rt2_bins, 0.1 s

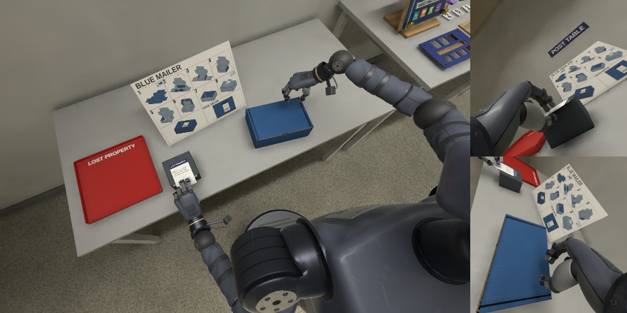R 603 -90 158, -2 -1 -100, 42 91 -1, 31, tips 15 24 124, 24 69 125, 6 69 125, -10 40 66, -21 40 59. L 367 403 79, 84 20 -50, -49 -11 -87, 11, tips 15 -33 125, 24 -60 125, 6 -57 125, -10 -40 66, -22 -39 59. Base. Camera 116 264 880, 37 -8 -92, -22 -98 -1

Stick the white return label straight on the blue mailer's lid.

0 128 126 128 129 128 131 175 128 129 128 128 128 128 128 128 128 128 128 128 128 128 128 128 128 128 128 128 128 251 128 127 128 128 129 128 128 129 128 128 128 128 128 128 128 128 128 128
